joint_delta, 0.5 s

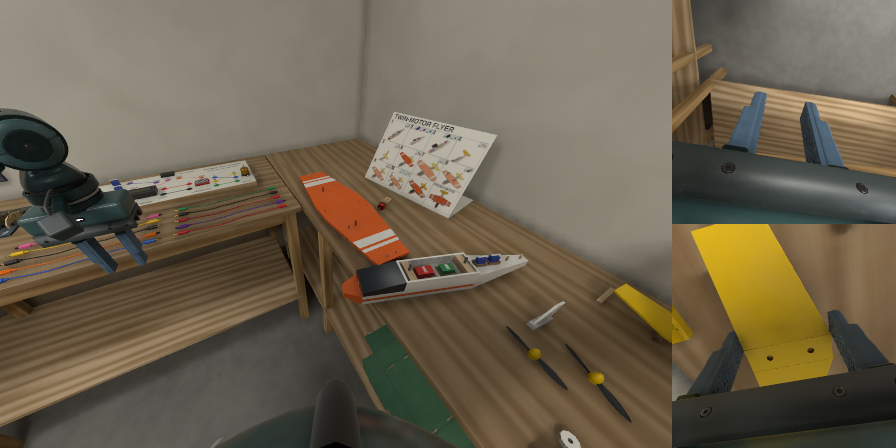R joints 108 96 -118 70 95 -78 -48, 311 -678 57, 6 3 -100, -37 93 1, 80. L joints 110 76 -99 112 98 -98 60, 392 367 198, 1 0 -100, -40 92 -1, 34. Torso joints 374. Base. Head 0 38. Camera 116 0 495, 79 0 -62, 0 -100 0

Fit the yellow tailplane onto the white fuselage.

R481380532553508477716499 B500500500
